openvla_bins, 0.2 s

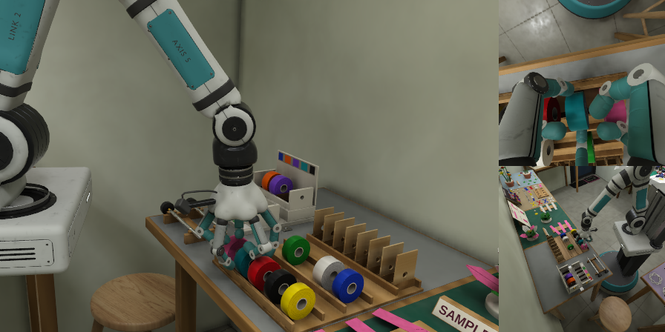R -17 166 890, 4 95 32, 56 -29 78, 59, tips 0 -30 143, 25 -8 109, 16 22 109, -32 44 147, -26 -9 108. Base. Camera 448, 4 -96 -28

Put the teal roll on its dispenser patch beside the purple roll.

128 128 128 128 128 128 94 128 129 129 128 128 128 128 128 128 129 126 128 128 128 128 128 128 128
